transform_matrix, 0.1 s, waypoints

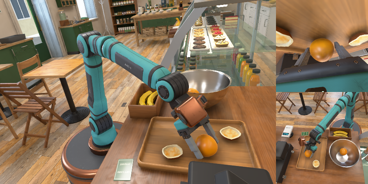R 748 -471 936, 49 -34 -80, 57 82 -1, 80. Camera 716 -955 1394, -30 84 -45, 95 27 -14
matrix: -0.662 0.566 0.491 0.748 0.450 0.824 -0.344 -0.471 -0.600 -0.007 -0.800 0.936; gripper: 0.080

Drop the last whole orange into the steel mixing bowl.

matrix: -0.663 0.560 0.497 0.748 0.449 0.829 -0.334 -0.471 -0.599 0.002 -0.801 0.935; gripper: 0.075
